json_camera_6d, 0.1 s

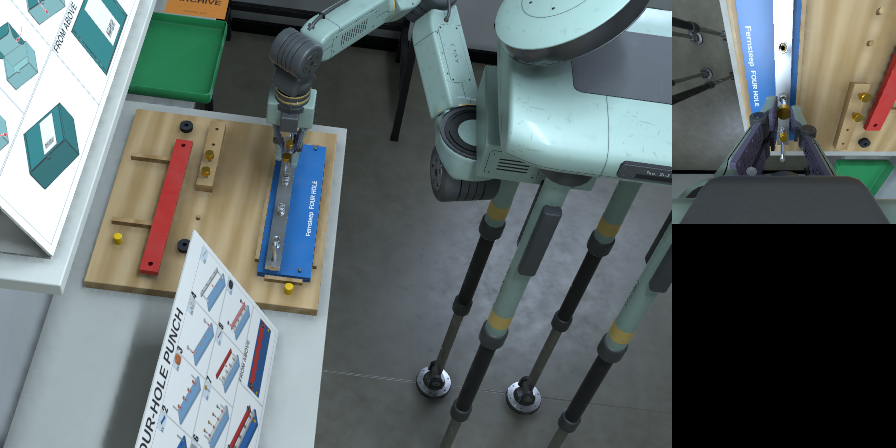R -93 -137 1839, -10 63 77, -99 -13 -3, 16. Base. Camera 2311, 10 -63 -77
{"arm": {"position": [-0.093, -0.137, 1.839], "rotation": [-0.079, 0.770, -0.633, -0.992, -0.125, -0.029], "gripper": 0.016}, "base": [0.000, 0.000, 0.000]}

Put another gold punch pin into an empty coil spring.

{"arm": {"position": [-0.092, -0.135, 1.841], "rotation": [-0.079, 0.768, -0.635, -0.992, -0.124, -0.027], "gripper": 0.009}, "base": [0.000, 0.000, 0.000]}
